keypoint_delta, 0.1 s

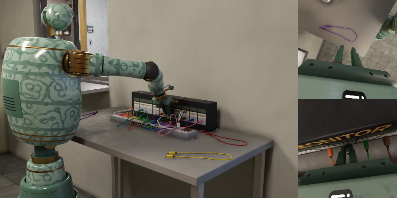R 110 426 1892, 35 86 37, 72 0 -69, 11. L -514 226 2078, 25 96 -15, -51 0 -86, 23. Base. Camera 1311, 0 18 98, 100 0 0

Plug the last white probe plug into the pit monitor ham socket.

R500501500510497495494497510 L501501501500499501500499501 B500500500
